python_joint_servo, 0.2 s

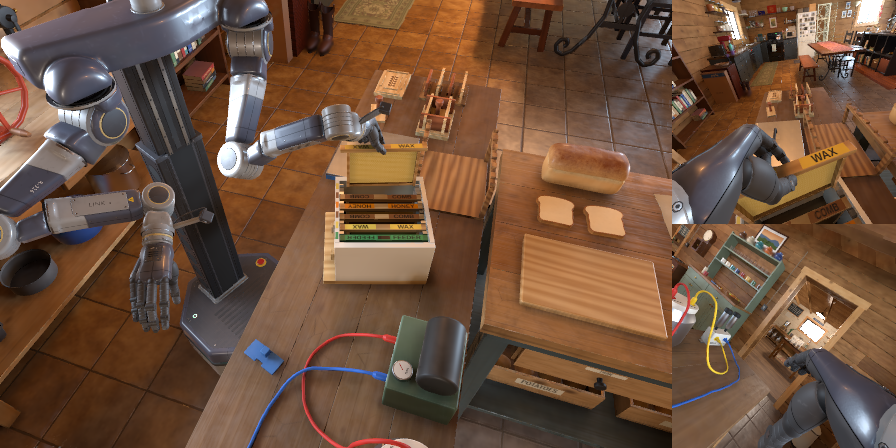R joints 75 71 -130 131 -19 -102 109, 410 -339 292, 44 -37 -82, 63 -52 57, 96, tips 15 -12 123, 21 106 124, 4 106 125, -13 107 122, -28 104 102. L joints -51 48 61 101 -93 -97 100, 434 327 323, 35 37 -86, 66 -75 -5, 7, tips 16 -32 124, 16 -61 126, 6 -45 63, -10 -43 56, -22 -42 51. Torso joints 704. Base. Camera 961 -433 1065, -44 48 -76, 74 67 -1
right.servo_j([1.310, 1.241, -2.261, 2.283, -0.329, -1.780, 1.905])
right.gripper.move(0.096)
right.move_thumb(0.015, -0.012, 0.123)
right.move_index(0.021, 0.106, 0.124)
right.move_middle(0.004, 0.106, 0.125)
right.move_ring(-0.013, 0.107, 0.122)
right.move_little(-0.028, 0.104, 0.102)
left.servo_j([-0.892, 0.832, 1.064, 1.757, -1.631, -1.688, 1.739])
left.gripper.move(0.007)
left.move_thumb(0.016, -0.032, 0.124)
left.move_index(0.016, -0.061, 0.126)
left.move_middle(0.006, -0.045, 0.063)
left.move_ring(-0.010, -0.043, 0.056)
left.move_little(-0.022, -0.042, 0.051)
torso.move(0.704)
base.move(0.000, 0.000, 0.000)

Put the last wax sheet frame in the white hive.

left.servo_j([-0.923, 0.766, 1.106, 1.732, -1.570, -1.678, 1.814])
left.gripper.move(0.000)
left.move_thumb(0.017, -0.044, 0.121)
left.move_index(0.018, -0.049, 0.122)
